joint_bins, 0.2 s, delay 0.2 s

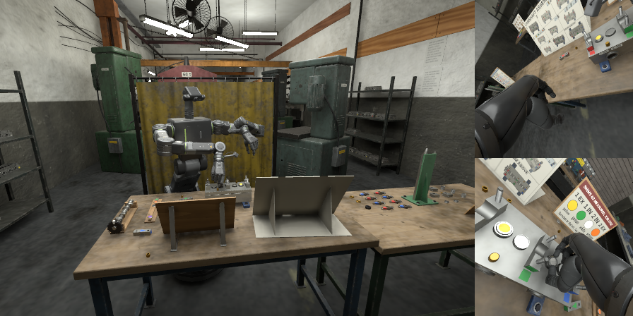R joints 86 14 -94 89 49 -96 98, 532 -46 102, -5 -10 -99, 90 -43 0, 10, tips 17 29 107, 18 63 109, 6 45 64, -10 42 57, -22 41 52. L joints 74 65 -57 135 58 -98 56, 402 271 227, 0 17 -99, -100 0 0, 25, tips 15 -19 125, 15 -74 126, 7 -44 74, -10 -40 66, -22 -39 60. Torso joints 289. Base. Camera 1598 -623 590, -81 53 -26, 55 84 -1

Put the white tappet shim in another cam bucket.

128 128 128 128 128 128 128 21 129 127 129 127 131 129 128 128 128 128 128 128 128 128 128 128 128 128 128 128 128 128 66 128 128 128 128 128 128 128 128 128 128 128 128 128 128 128 128 128 128 128
